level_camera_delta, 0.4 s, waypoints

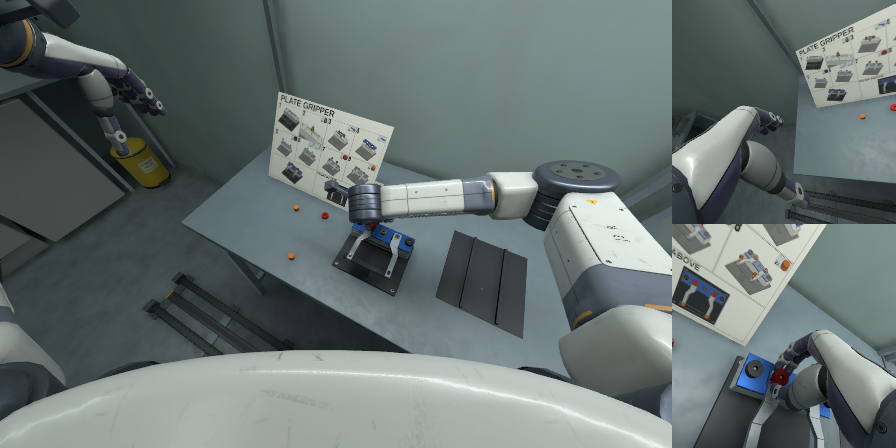R 107 536 382, -1 100 0, 60 0 80, 17, tips 16 30 124, 24 62 126, 6 62 125, -10 42 56, -22 42 51. L -331 215 354, 0 100 0, -1 0 -100, 96, tips 15 12 123, 21 -106 124, 4 -106 125, -13 -107 122, -28 -104 102. Camera 628, 0 82 58, 100 0 0

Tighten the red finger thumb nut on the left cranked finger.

R499501498500564498485t503514496i499492497m500493498r500500500l501499501 L500500500500500500500
